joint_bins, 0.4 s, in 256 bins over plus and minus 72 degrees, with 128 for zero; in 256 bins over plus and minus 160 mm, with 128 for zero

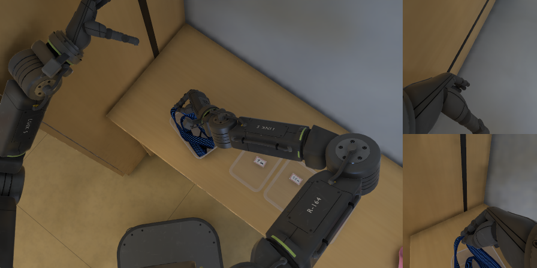R joints 82 57 -116 114 9 -30 134, 518 -139 120, 12 63 -77, 98 -19 0, 0, tips 13 32 106, 21 38 104, 5 43 107, -9 36 47, -18 35 43. L joints 57 15 -36 99 -120 33 -119, 569 -82 504, -1 -99 -13, -90 6 -43, 81, tips 13 10 103, 18 -89 104, 3 -89 105, -11 -90 102, -24 -88 86. Torso joints 725. Camera 197 -155 1033, 25 -4 -97, -14 -99 0

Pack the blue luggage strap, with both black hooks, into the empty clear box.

124 124 125 126 127 120 124 0 128 128 128 128 128 128 128 128 128 128 128 128 128 128 128 128 128 128 128 128 128 128 255 128 128 128 128 128 128 128 128 128 128 128 128 128 128 128 128
